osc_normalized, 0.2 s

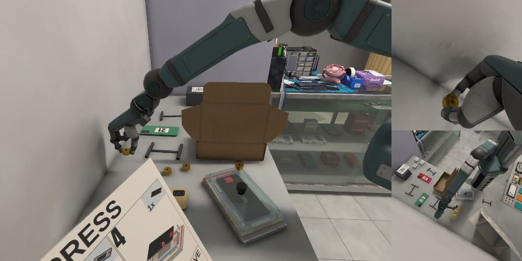R 631 489 82, 0 0 -100, 77 63 1, 10, tips 15 28 124, 15 62 125, 6 44 66. Base. Camera 78 664 452, 68 -55 -49, -62 -78 1

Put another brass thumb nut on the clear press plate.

[-0.283, -0.011, 0.025, -0.010, -0.002, 0.076, 1.00, 0.000, 0.000, 0.000, 0.000, 0.000, 0.000, 0.000, 0.000, -0.015, 0.000, 0.000, 0.000]
